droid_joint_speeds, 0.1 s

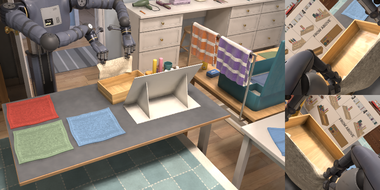R joints 76 -5 -97 103 35 -97 101, 420 145 174, 7 -1 -100, 99 11 7, 0, tips 17 31 124, 24 48 125, 6 46 125, -10 43 55, -22 42 51. L joints 7 79 -21 123 65 -45 10, 454 312 174, 7 -2 -100, -87 49 -7, 0, tips 14 -36 125, 24 -49 125, 7 -51 127, -10 -43 56, -22 -42 51. Torso joints 764. Base. Camera 1759 -908 1004, -58 61 -53, 71 70 3

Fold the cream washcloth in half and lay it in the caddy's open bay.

[-0.03, -0.04, 0.15, 0.10, 0.09, -0.18, -0.03, 1.00, 0.000, 0.000, 0.000, 0.000, 0.000, 0.000, 0.000, 0.000, 0.000, 0.000, 0.000, 0.000, 0.000, 0.000, 0.000, -0.26, 0.46, 0.11, 0.18, 0.12, 0.33, 0.20, 1.00, 0.000, 0.000, 0.000, 0.000, 0.000, 0.000, 0.000, 0.000, 0.000, 0.000, 0.000, 0.000, 0.000, 0.000, 0.000, -0.001, 0.000, 0.000, 0.00]
